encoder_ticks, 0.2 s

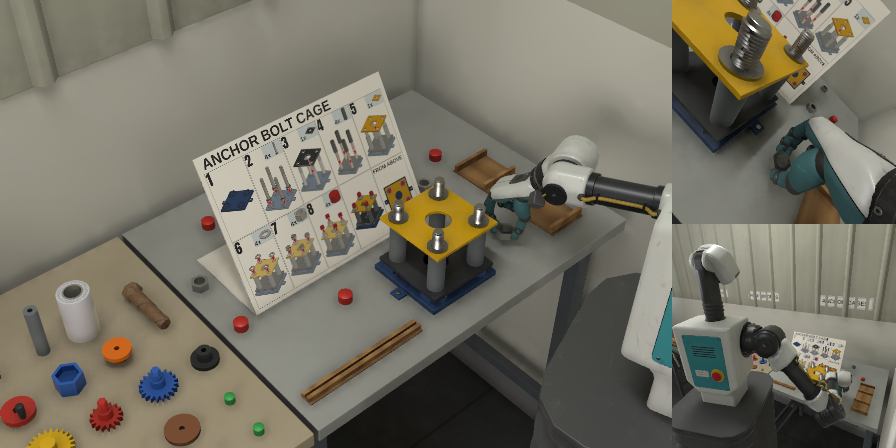R joints -9 39 91 36 -45 6, 405 -463 33, 0 0 -100, 100 -7 0, 25, tips 15 27 125, 22 66 126, 7 67 126, -10 40 66, -21 39 60. Torso joints 456. Base. Camera -43 847 1237, 40 -64 -66, -85 -52 -2
1950,2496,3083,2453,1531,2119,25,15,27,125,22,66,126,7,67,126,-10,40,66,-21,39,60,456,0,0,2048

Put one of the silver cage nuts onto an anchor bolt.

1914,2593,3173,2514,1505,2161,10,17,45,120,22,58,124,7,60,123,-10,40,66,-21,39,60,456,0,0,2048
